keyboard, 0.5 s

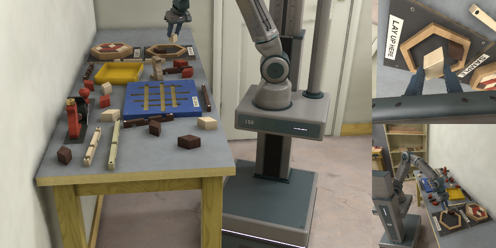R -70 531 2016, -25 90 35, -82 -1 -57, 34. Base. Camera 648, -1 45 89, 100 2 0

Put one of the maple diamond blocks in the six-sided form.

> d18 f21 w44 x4
